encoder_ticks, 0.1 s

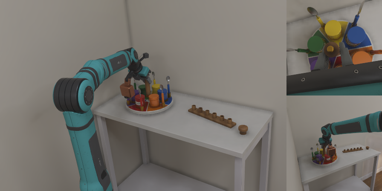R joints 21 -9 109 -16 47 -153, 628 -269 999, 44 -38 -81, -66 -75 0, 25. Base. Camera -1040 -204 1690, 91 -2 -42, -7 -99 -11
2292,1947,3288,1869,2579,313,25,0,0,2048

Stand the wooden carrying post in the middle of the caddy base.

2291,1947,3288,1868,2579,313,13,0,0,2048
